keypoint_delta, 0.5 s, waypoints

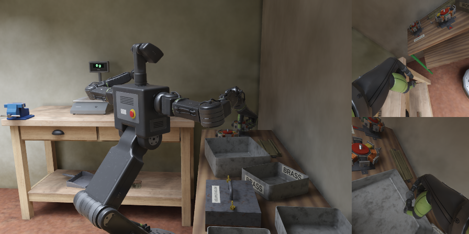R 342 400 1491, -1 100 0, 85 1 53, 13, tips 17 27 107, 18 65 108, 7 45 63, -10 43 56, -22 42 50. L -158 340 2029, 1 100 0, -98 1 -21, 0, tips 15 -36 124, 16 -58 125, 6 -43 75, -10 -40 66, -21 -39 59. Base. Camera 562, 0 21 98, 100 2 0

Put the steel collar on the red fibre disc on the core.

R465515694517500504489499499t500504498i501493498m500500500r500499500l500500500 L501500501t500500500i500499501m499500500r500500501l500500500 B500500500
